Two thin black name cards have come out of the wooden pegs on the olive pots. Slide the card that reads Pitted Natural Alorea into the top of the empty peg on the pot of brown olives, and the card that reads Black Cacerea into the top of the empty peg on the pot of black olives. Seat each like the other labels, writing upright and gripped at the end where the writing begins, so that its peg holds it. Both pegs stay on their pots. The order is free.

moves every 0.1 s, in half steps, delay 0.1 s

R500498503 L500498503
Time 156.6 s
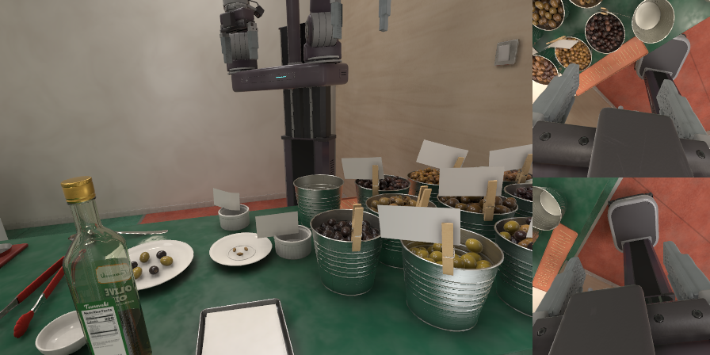C517 R483478486500600499421501561094e479383545 L555474430500600500420500561094e553382491

R500502503 L500502503
R500514503e500516500 L499512504e500516500
R499528504e499532502 L499528504e500532503
R499540504e500542500 L499540504e500542500
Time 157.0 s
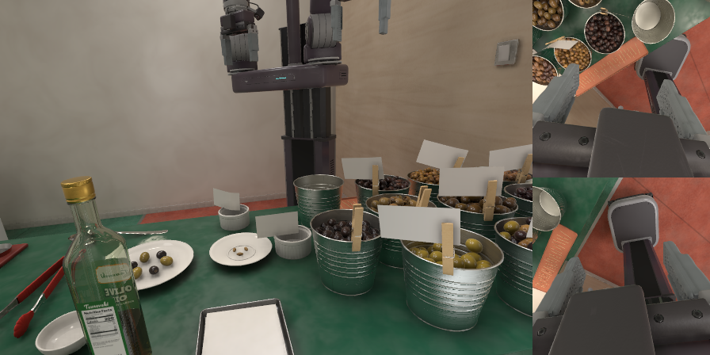C517 R483480486500600500421500561094e479385545 L555477430500600500420500561094e553383490

R500550503e501544496 L500548503e501542496
R500550503e501544496 L500548503e501544496
R500542503e500542500 L500544503e501544498
R500536503e500540503 L500536503e500540500
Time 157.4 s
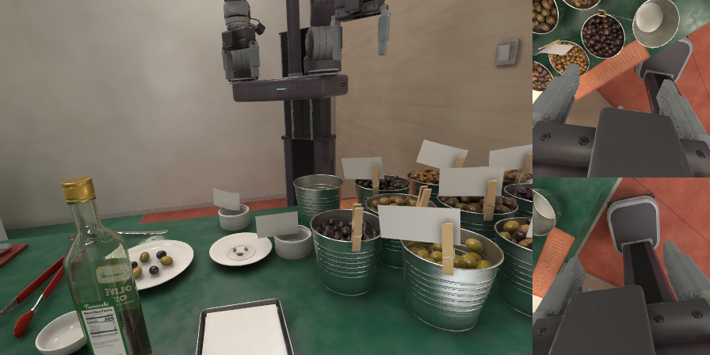C517 R483491486500600500421500561094e479394544 L555487430500600500420500561094e553393490

R499540504e500542500 L499538504e500542500
R499542504e500542500 L499540504e500544500
R500540503e500542500 L500540503e500544500
R499538502e500542500 L500538503e500540500
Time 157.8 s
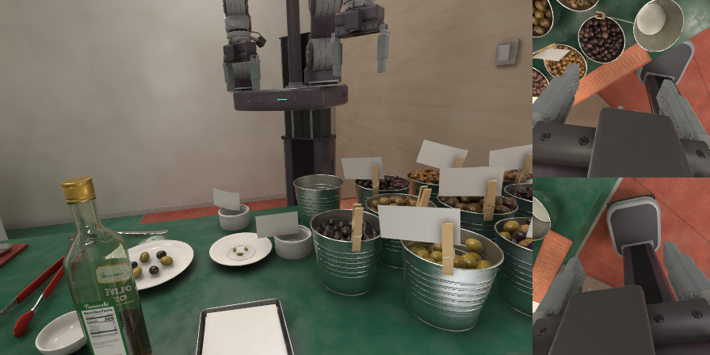C517 R483500487500600500421500561094e479403544 L555496430500600500420500561094e553402490

R500538503e500542500 L500536503e500540500
R500530503e500538506 L499530504e499540504
R499518504e500528506 L499518504e500530506
R499504504
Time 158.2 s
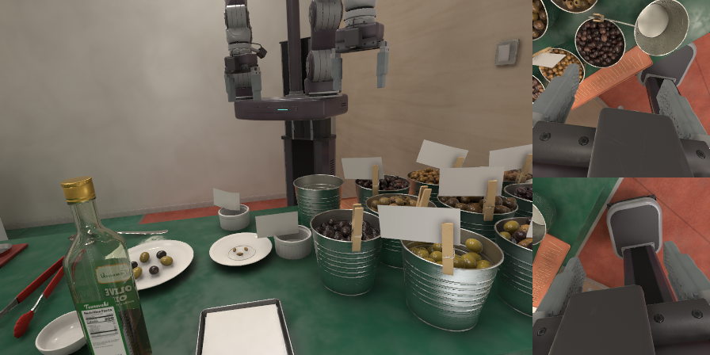C517 R483508486500600500421500561094e479412544 L555504430500600500420500561094e553411490

hold
hold
hold
hold
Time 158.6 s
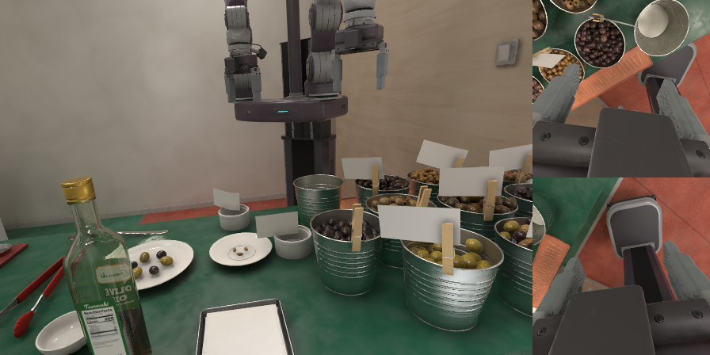C517 R483508487500600500421500561094e479413545 L555504430500600500420500561094e553412491

R482500521500502500500 L479506506487506499460
R460500539500506500500 L455516511472514499460
R440502559500508500500 L430524519458522503460
R427502571500508500500 L413530520448528505476
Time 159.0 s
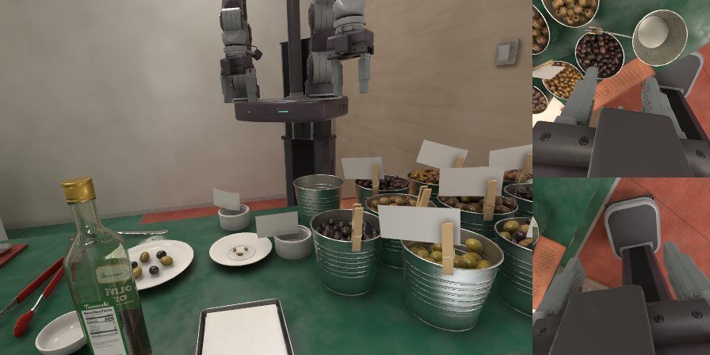C517 R477508491500600500423501563094e478412548 L549507431500599486425509565040e551411495

R421502577500510500500 L405532520445530508500
R421502577502510501500 L402532520443530511500
R420502576502510501500 L402532520443532516500
R419502578502510501500 L397530524443532519500
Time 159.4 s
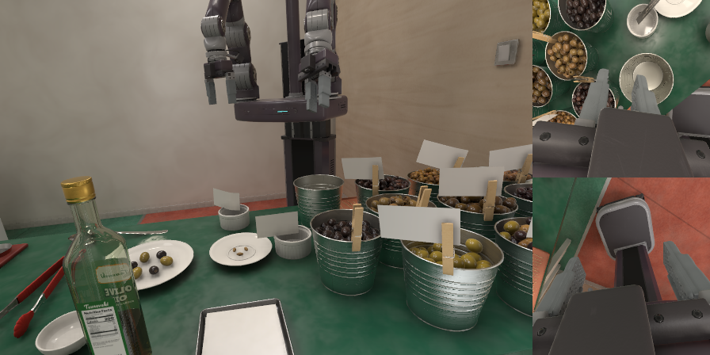C517 R460509508501600499427501569094e473408559 L530514434487585449439534572030e547409504

R420502576502510501500 L393528528446532522500
R419502578502512501500 L396528528446532525500
R417502579503512503500e495498517 L394528529448532529500e425594428
R419504578503510503500 L399526531453530533500
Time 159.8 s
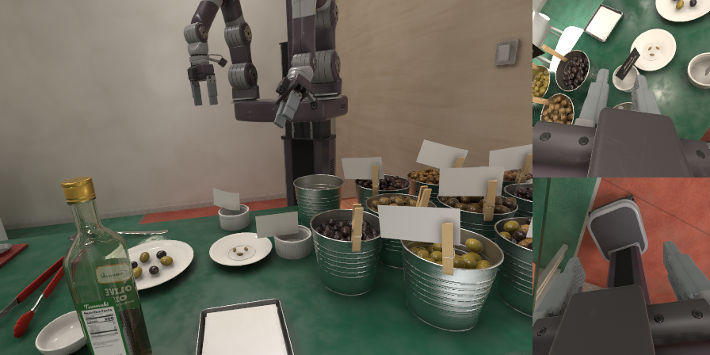C517 R443509524501600499433502575094e470407568 L507521439463556426448553567030e537418495

R419504578502510501500 L406524532462522541500
R419502578502510501500 L417522531473512548500
R421502577503510503500 L434518527491500556500
R421502577503510503500 L446518522508490560500
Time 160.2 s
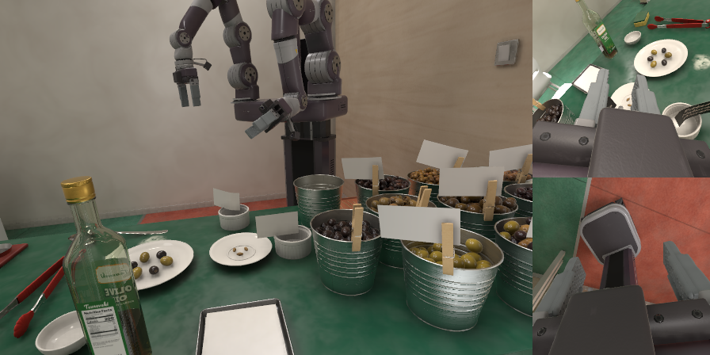C517 R425510540501600499439502579094e466406572 L488526445442522422439552560030e519443486

R423502576503510503500 L450518520518484558500
R427502571503510503500 L449520519523480555500
R443502556502508501500 L449524519529474549500
R460500539502506501500 L450528517534468546500
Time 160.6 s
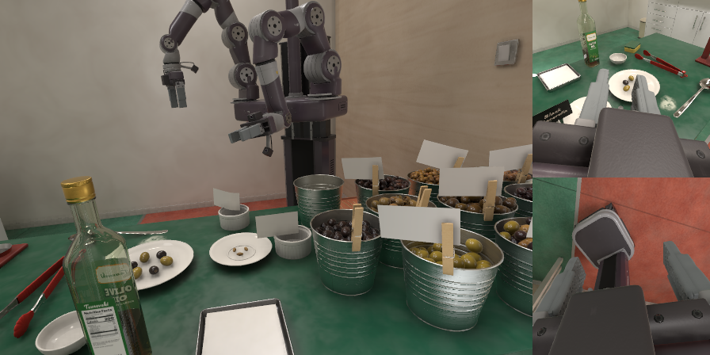C517 R410511555501600499445501584094e459408574 L476531448447509416417512554030e504457493

R479500521 L453528517536462537500
L457528516537458527500
L463530515538452517500
L466530515539448513500
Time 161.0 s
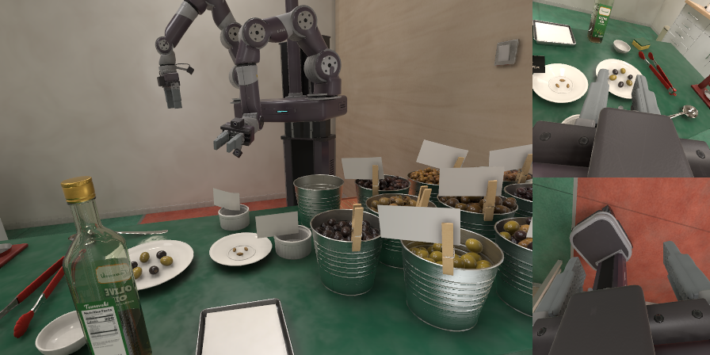C517 R405511559501600500447501585094e455409574 L466537452469520407406478526030e494458508

L469528518537446506500
L471526517536444502500
L476524519535444499500
L479524518535444496500
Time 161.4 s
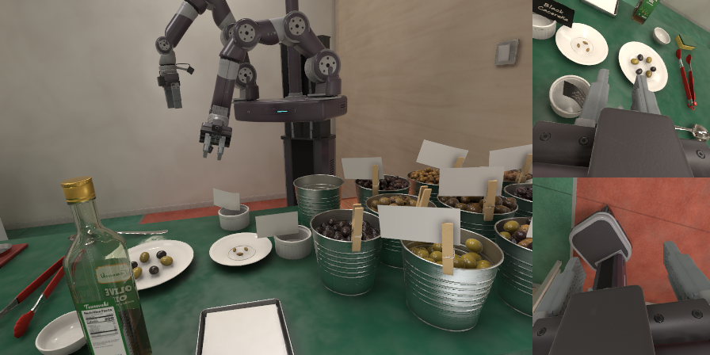C517 R405511559500600500447500585094e455408574 L458543456505544411406473481030e487457514

L481526518535444493500
L484528521534444492500
L487534521534446492500
L491542519531450492500
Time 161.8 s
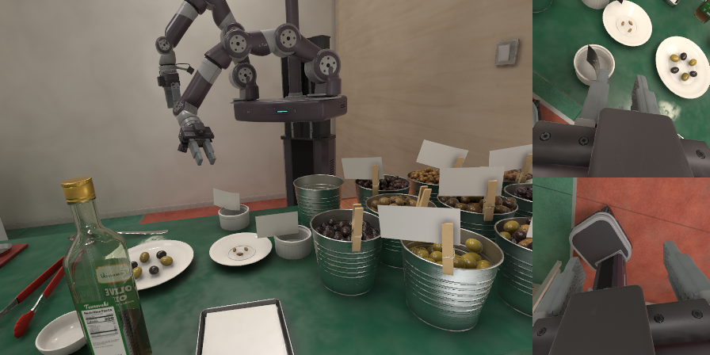C517 R405511559500600500447500585094e455408574 L453549460541563434422487439030e480464510

L501558508521466494500
L510570498510484498500
L514560493501494498500
L512542495
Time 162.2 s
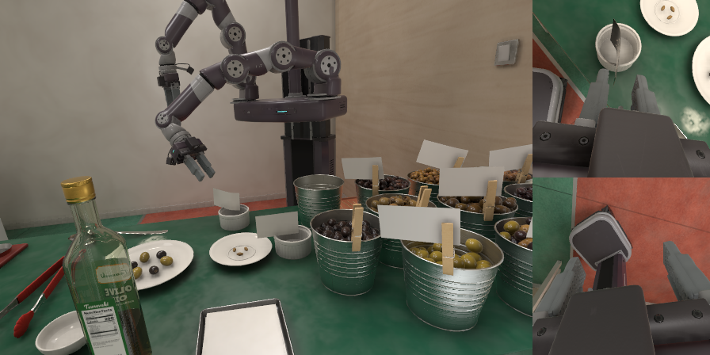C517 R405511559500600500447500585094e455408574 L452562461555569453437498423030e476483504

L508522497
hold
hold
hold
hold
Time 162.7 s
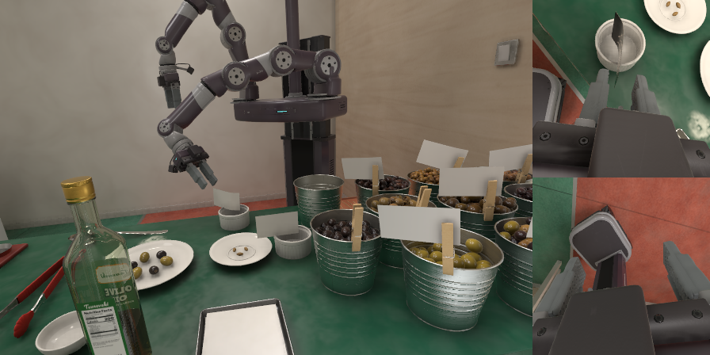C517 R405511559500600500447500585094e455408574 L453566460555569453437498423030e476489504

hold
R506496500 L504496501
R506494500
hold
hold
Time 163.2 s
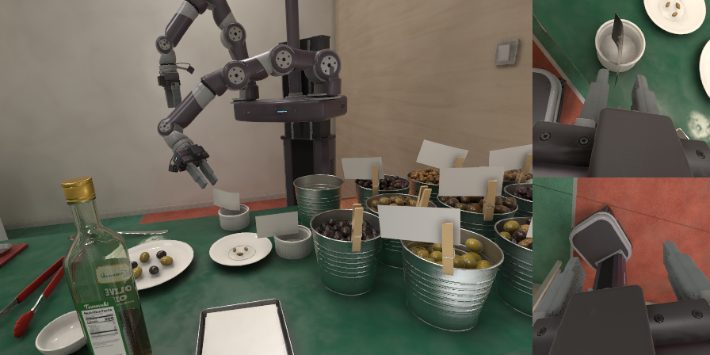C517 R406511559500600500447500585094e456408574 L453566460555569453437498423030e476488504

hold
L511512496502498501500
L518524492
L523528486
L524528484
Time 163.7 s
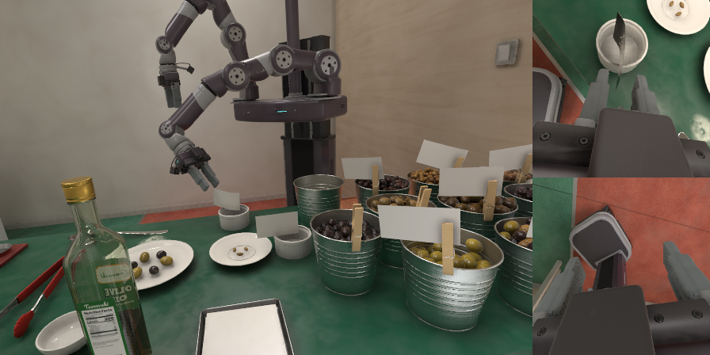C517 R406511559500600500447500585094e456408574 L455569460555569454437498422030e476489503

L526528483
L524526481500500500500
L523524483
L520518486
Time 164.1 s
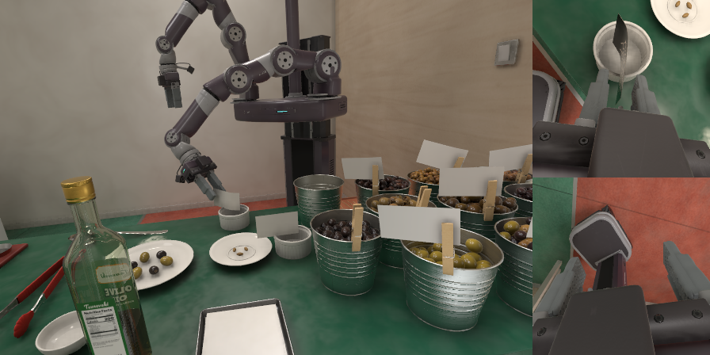C517 R406511559500600500447500585094e456408574 L460575456556569454438498422030e478492500

L512510492
hold
hold
L502498501500500500470
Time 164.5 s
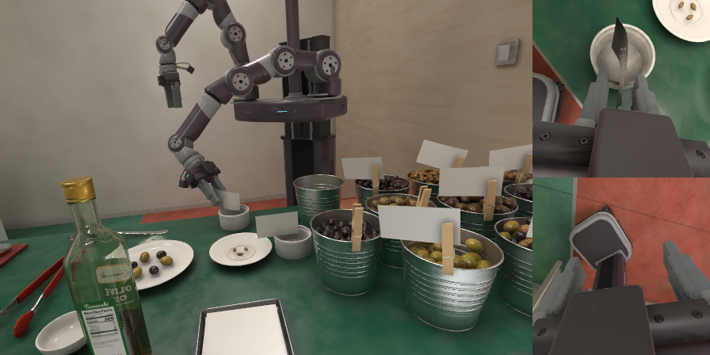C517 R406511559500600500447500585094e456408574 L462578454556569454438499422030e479493498

hold
hold
hold
L503498500502500501500
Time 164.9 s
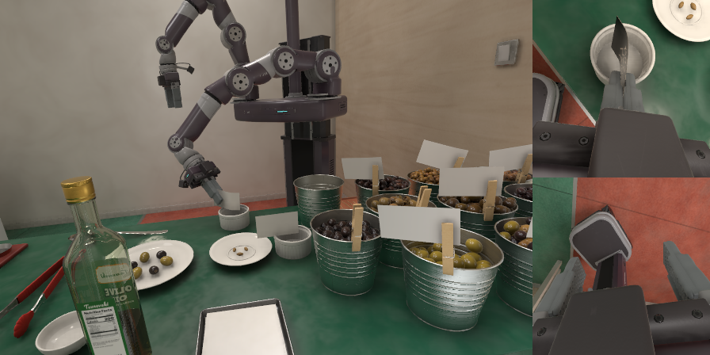C517 R406511559500600500447500585094e456408574 L462578454556569454437499422004e479493499

L506498500503500508500
L506498500507500517500
L508498499510500525500
L510500498513498530500
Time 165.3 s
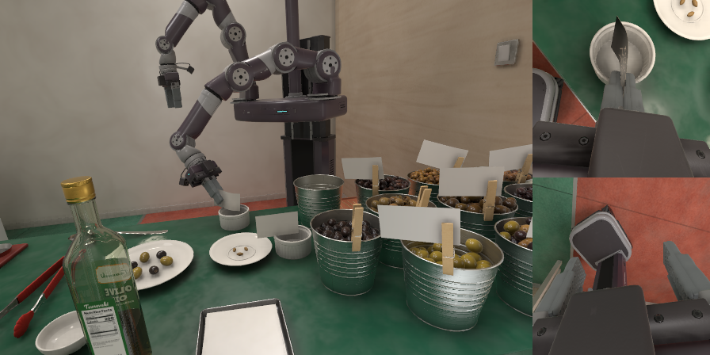C517 R406511559500600500447500585094e456408574 L462578454551573456437497422004e479488497

L510500498513498533500
L510500498512498535500
L511502499514500536500
L511504499515500534500
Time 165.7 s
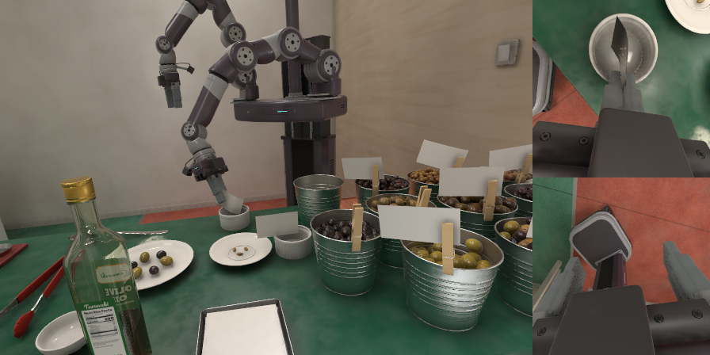C517 R406511559500600500447500585094e456408574 L463578453532587463439488421004e484474493

L510504498513498533500
L510504498512498529500
L508504499509500524500
L506504500507500517500
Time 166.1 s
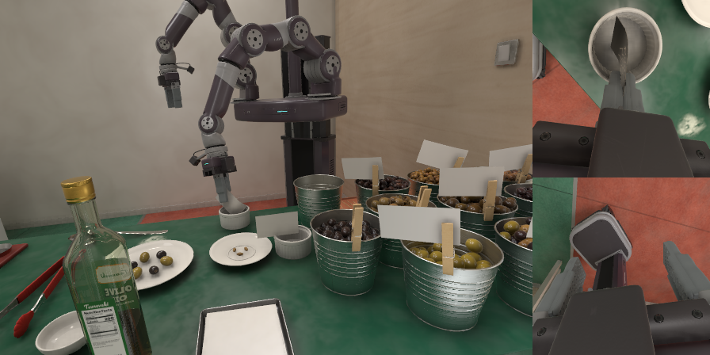C517 R406511559500600500447500585094e455408574 L465578453509595472443481420004e491464488

L506506500504500511500
L507508498503500508500
L508508499503500508500
L510508498504500511500
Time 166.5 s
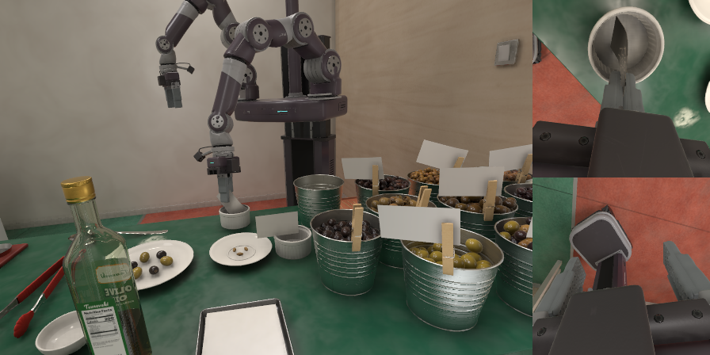C517 R406511559500600500447500585094e455408574 L465578453499597475445478419004e494462486

L511510496505500515500
L513510498505498515500
R504498498 L513512498505500510500
hold
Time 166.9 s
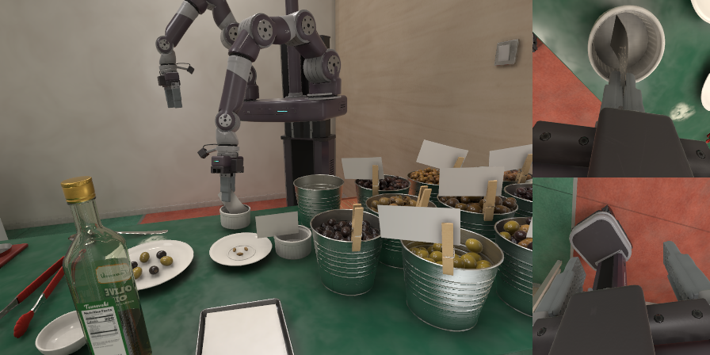C517 R406511559500600500447500585094e455408574 L466577452490597477447475419004e498460484

hold
L507514498
hold
L507514498
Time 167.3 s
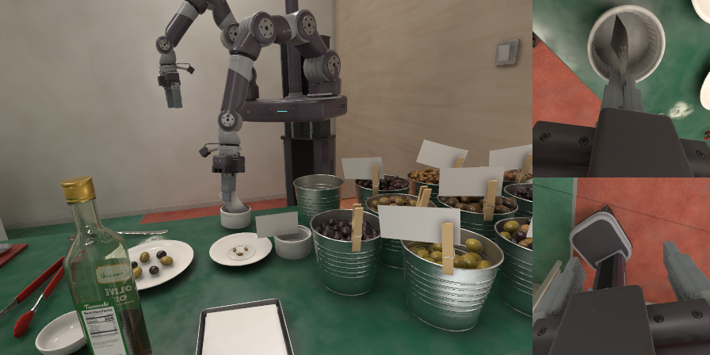C517 R406511559500600500447500585094e455408574 L466577452489597478447476418004e498459484

L505516497504500498500
L502518494507500495500
L500520494508500494500
L500520494510500495500
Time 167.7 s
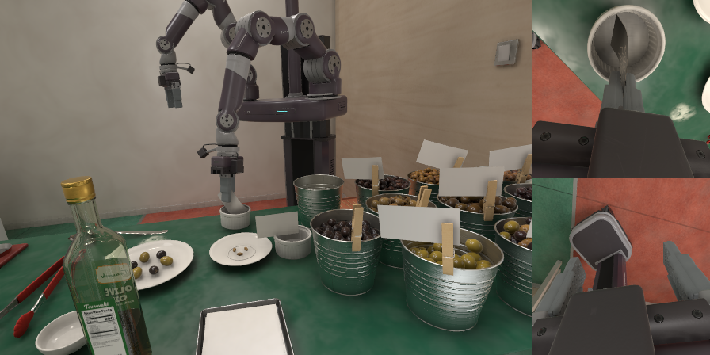C517 R406511559500600500447500585094e456408574 L466578452491598481447479418004e496459482

L503518497510500498500
L504518498508500499500
L506516500
hold
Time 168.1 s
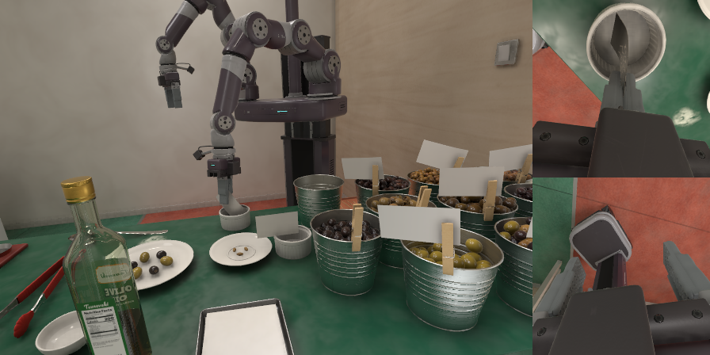C517 R406511559500600500447500585094e456408574 L465578451494599486446485417004e493460479

hold
L507506501
L507498501
L506490500
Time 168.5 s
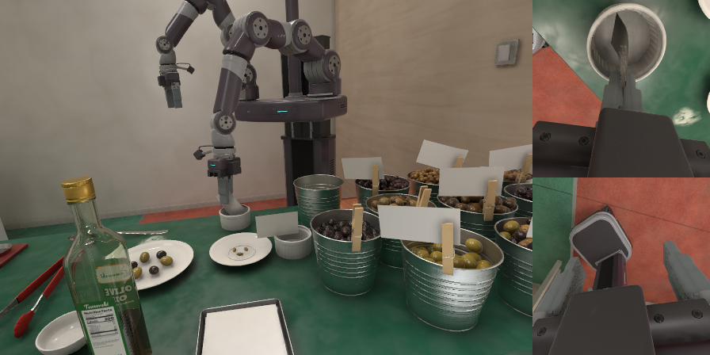C517 R406511559500600500447500585094e456408574 L465578451494599487447485417004e494460479

L503484500
L500486500
hold
L502496501
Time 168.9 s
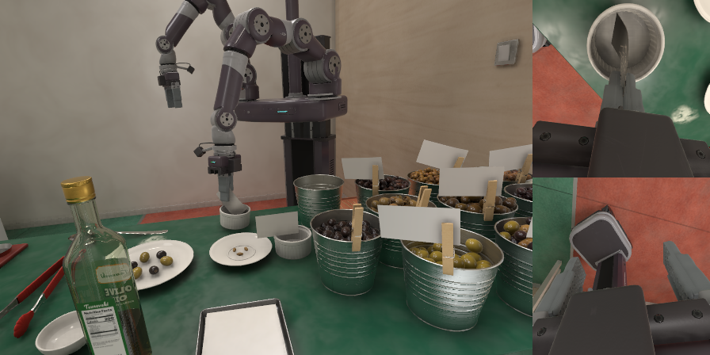C517 R406511559500600500447500585094e456408574 L465576451493599487447486417004e494458479

hold
hold
hold
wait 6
R503510479496496510486
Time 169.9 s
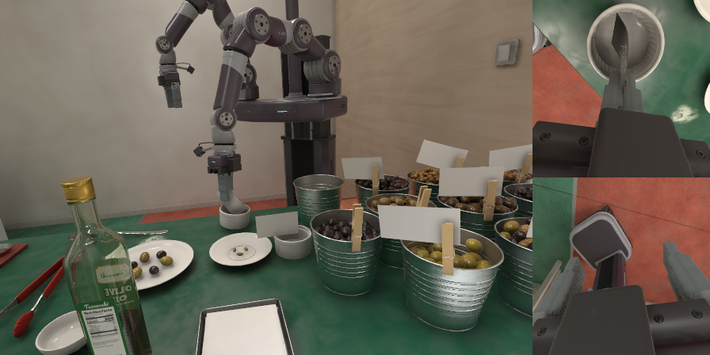C517 R406511559500600500447500585094e456408574 L465576451494599487447486417004e494458479

R500524452491490519500
R499538425488486526500
R498548405482484532500
R500552394477484536500
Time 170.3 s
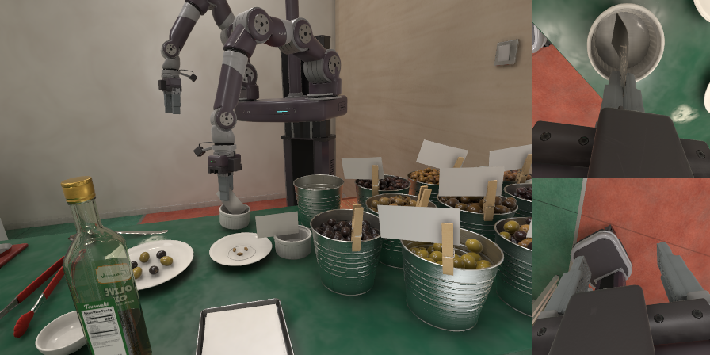C517 R405517547486599493441497580080e456409572 L465576451493599487447486417004e494458479

R502550395472484534500
R505534425477488523500
R509518457485494514500
R509510468488496508500
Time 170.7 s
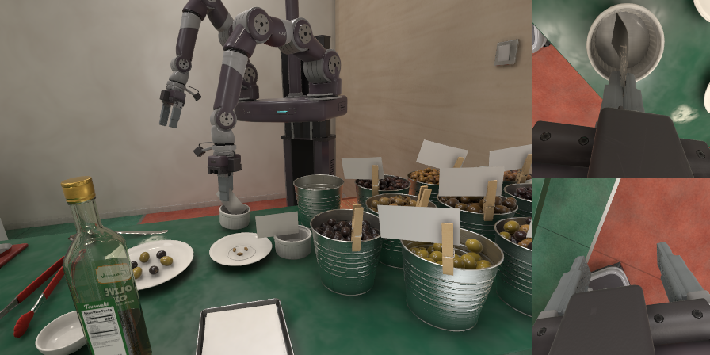C517 R404527529468592477434496575080e451413563 L465576451494599487447486417004e494457479

R509510471489496506500
R507512474492496506500
R507510474492496506500
R506510476493498508500
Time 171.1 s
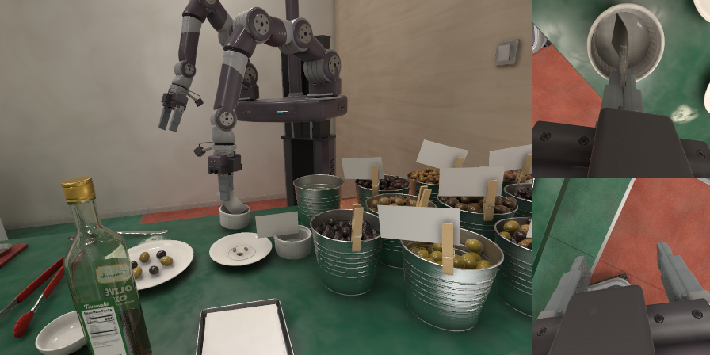C517 R405529523464588470432497574080e450416559 L465576451493599487447486417004e494457479

R504510480493498508500
R507514474489496509500
R520528443477490514500
R534546413466486518500
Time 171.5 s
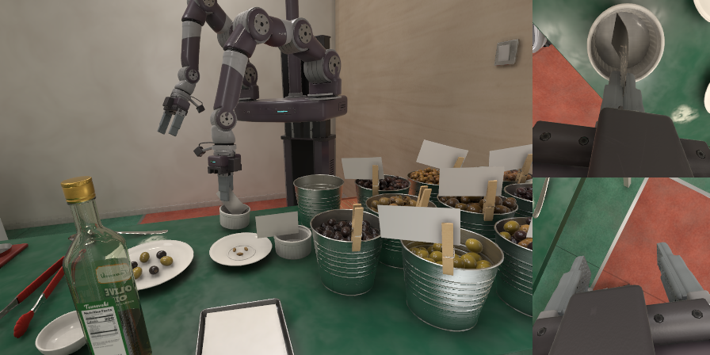C517 R406533516459583463431498572080e448419555 L465576451494599487447486417004e494457479

R547552401460484518500
R555552404459480520500
R555542423469466523500
R553536440479452527500
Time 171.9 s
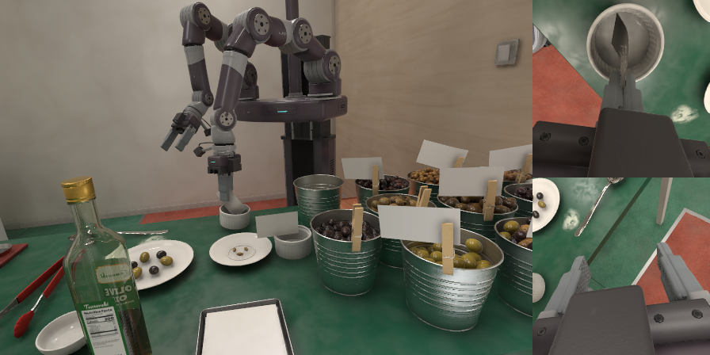C517 R416544496455564437421505561080e444436537 L465576451493599487447486417004e494457479

R552534444485442526500
R553534443485440524500
R556534443484438518500
R560536444487436512500
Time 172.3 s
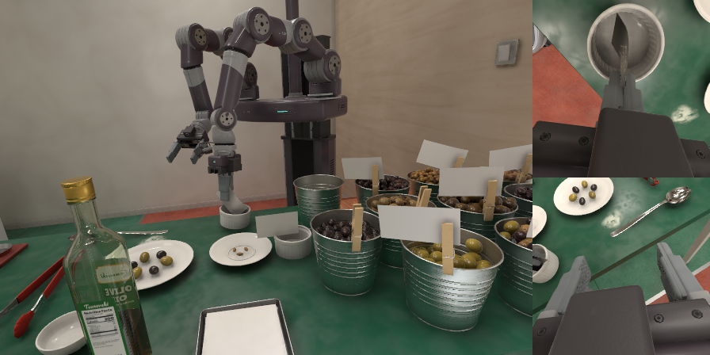C517 R426552483475549416403494525080e440453529 L465576451493599487447486417004e494457479

R560536447486434507500
R558534452489434501500
R557534457491434498500
R554534460494434495500
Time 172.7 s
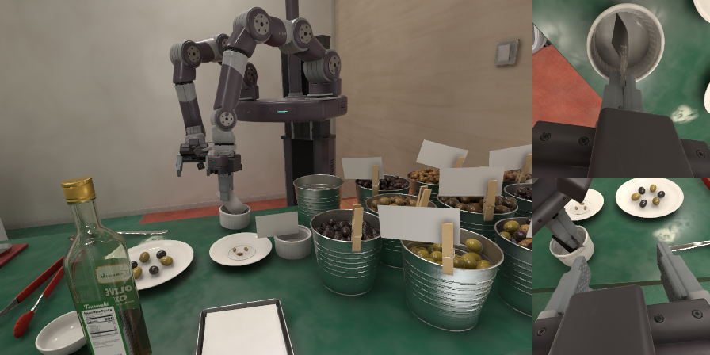C517 R439560471516540410403490478080e433467527 L465576451493599487447486417004e494457479

R552532466498436490500
R548528470501436487500
R544526475502442489500
R541526475504450490500
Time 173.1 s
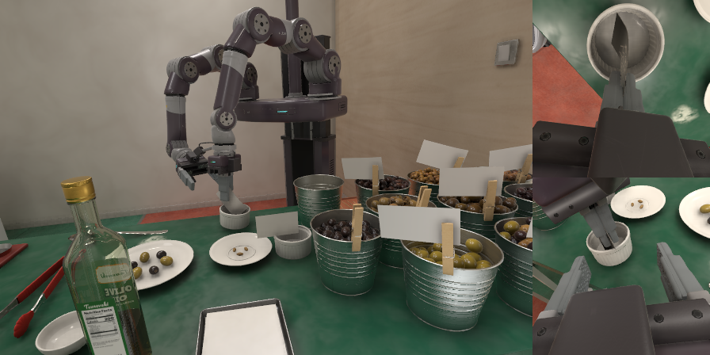C517 R450566463559535427423496436080e430479523 L465576451494599487447486417004e494457479

R545522470502470494500e554584518 Le497502500
R549518466501490498500e564564519 Le498500499
R557514462
R554514460
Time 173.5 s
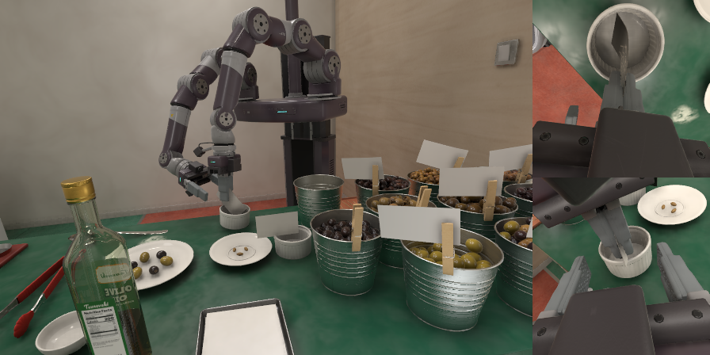C517 R460571456573534441437500422080e437494522 L465576451494599487447486417004e494457479

R543512463
R534512471
R519506485
hold
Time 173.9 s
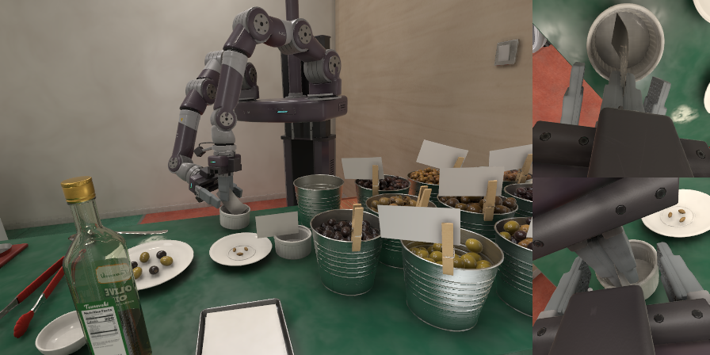C517 R468574448573534440437500423080e444498519 L465576451493599487447486417004e494457479

hold
hold
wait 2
R499498502
hold
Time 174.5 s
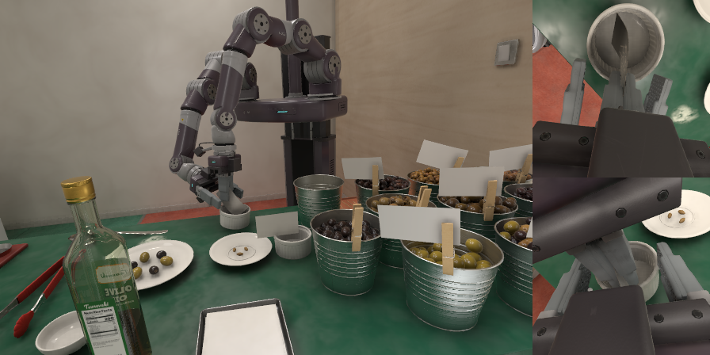C517 R469574448572534440436500423080e445499519 L465576451494599487447486417004e494457479

hold
hold
R500506500500500500488
R500512500
R500514500
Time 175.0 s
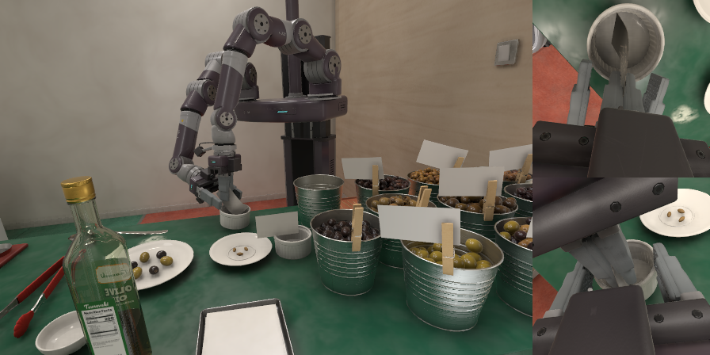C517 R468576448573534440436500423068e445499519 L465576451493599487447486417004e494457479

R498514499
R500514500
R500514503
R502514504 L500490497
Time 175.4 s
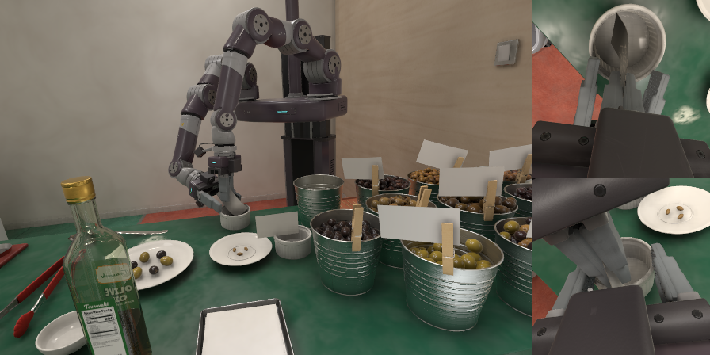C517 R468577447573533440436499423068e445503519 L465577451494599488446486417004e494458479

R503516505 L500486497
L501480496
L501474496
L501468496
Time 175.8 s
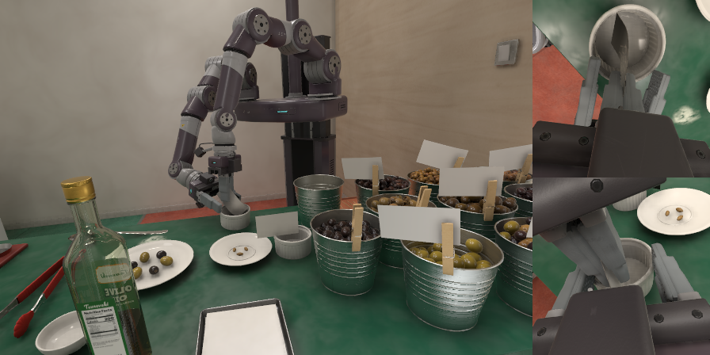C517 R468577447573531439436499423068e445504519 L466576451494599488446486417004e494458479

L500464497
L498462499
L502482501
R503508503 L500492500
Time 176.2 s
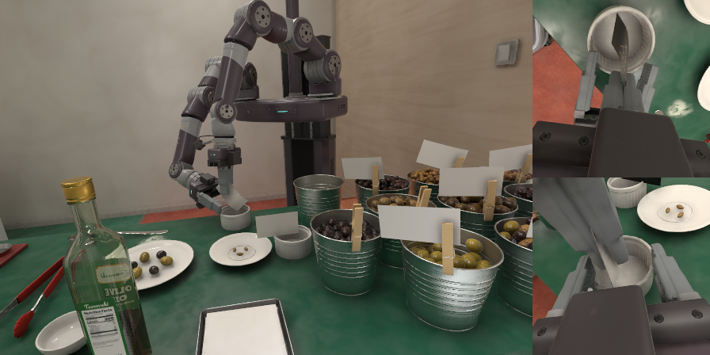C517 R468579448573532439436499423068e445505519 L466570451493599487447485417004e495453479

L501498498500500500500
hold
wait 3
L499498502
L499500502
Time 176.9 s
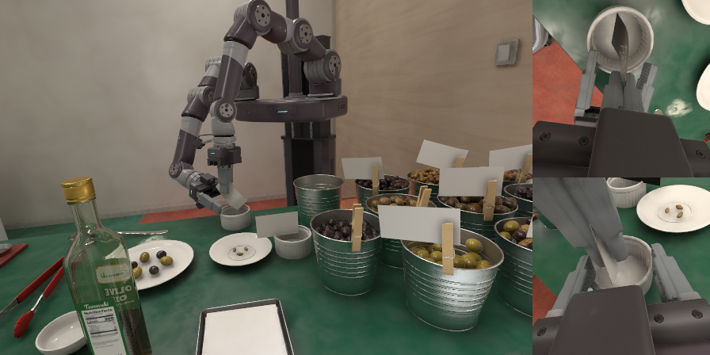C517 R468579447572533439436498423068e445505519 L466570450494599487447485417004e495452479

hold
hold
hold
R499492510 L507474495497506495500
